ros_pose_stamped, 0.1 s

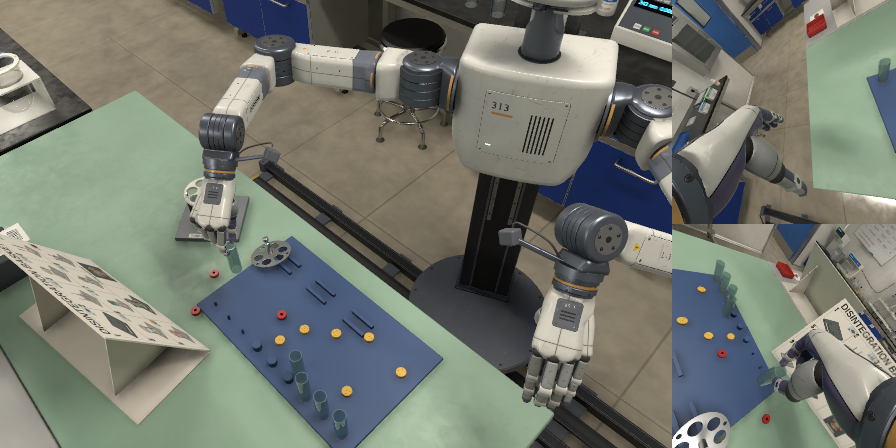R 521 -487 183, 6 0 -100, 98 17 6, 9, tips 15 30 124, 16 64 125, 7 45 63, -11 43 56, -22 41 51. L 608 112 230, 0 0 -100, -100 0 0, 96, tips 15 12 123, 21 -106 124, 4 -106 125, -13 -107 122, -28 -104 102. Base. Camera 1084 14 1008, -61 -28 -74, -37 93 -6
right_pose: {position: {x: 0.5211, y: -0.4873, z: 0.1832}, orientation: {x: 0.645, y: 0.764, z: 0.020, w: 0.021}}
right_gripper: {position: 0.0093}
right_thumb: {thumb_x: 0.0152, thumb_y: 0.0302, thumb_z: 0.1239}
right_index: {index_x: 0.0155, index_y: 0.0641, index_z: 0.1248}
right_middle: {middle_x: 0.0069, middle_y: 0.0449, middle_z: 0.0630}
right_ring: {ring_x: -0.0105, ring_y: 0.0434, ring_z: 0.0556}
right_little: {little_x: -0.0222, little_y: 0.0415, little_z: 0.0509}
left_pose: {position: {x: 0.6085, y: 0.1121, z: 0.2298}, orientation: {x: 0.707, y: -0.707, z: 0.000, w: 0.001}}
left_gripper: {position: 0.0960}
left_thumb: {thumb_x: 0.0151, thumb_y: 0.0120, thumb_z: 0.1231}
left_index: {index_x: 0.0211, index_y: -0.1057, index_z: 0.1242}
left_middle: {middle_x: 0.0040, middle_y: -0.1062, middle_z: 0.1253}
left_ring: {ring_x: -0.0125, ring_y: -0.1069, ring_z: 0.1215}
left_little: {little_x: -0.0281, little_y: -0.1044, little_z: 0.1022}
base: {forward: 0.0000, left: 0.0000, turn_left: 0.000}

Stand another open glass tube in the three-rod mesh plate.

right_pose: {position: {x: 0.4735, y: -0.5353, z: 0.1982}, orientation: {x: 0.644, y: 0.764, z: 0.019, w: 0.019}}
right_gripper: {position: 0.0000}
right_thumb: {thumb_x: 0.0160, thumb_y: 0.0417, thumb_z: 0.1206}
right_index: {index_x: 0.0172, index_y: 0.0523, index_z: 0.1213}
right_middle: {middle_x: 0.0069, middle_y: 0.0449, middle_z: 0.0629}
right_ring: {ring_x: -0.0108, ring_y: 0.0437, ring_z: 0.0554}
right_little: {little_x: -0.0215, little_y: 0.0415, little_z: 0.0516}
left_pose: {position: {x: 0.6083, y: 0.1120, z: 0.2299}, orientation: {x: 0.707, y: -0.707, z: 0.000, w: 0.000}}
